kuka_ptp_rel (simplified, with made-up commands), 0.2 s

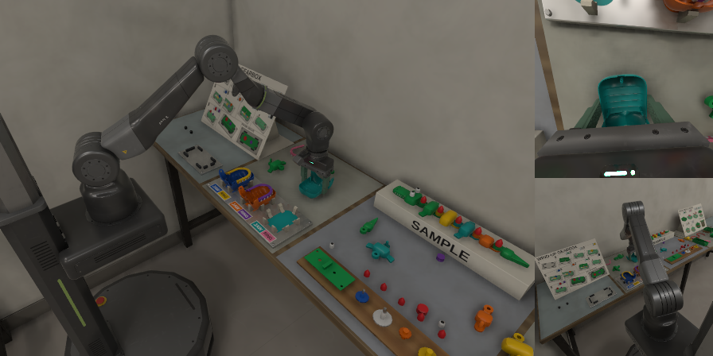R joints 20 63 58 0 59 151, 646 -284 28, 0 0 -100, -15 99 0, 76. Torso joints 442. Base. Camera -87 -967 815, 49 63 -61, 78 -62 -1

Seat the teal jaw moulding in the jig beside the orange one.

PTP_REL {A1 0.10, A2 -2.82, A3 -0.11, A4 0.03, A5 3.01, A6 -1.11}
GRIP(70.7)
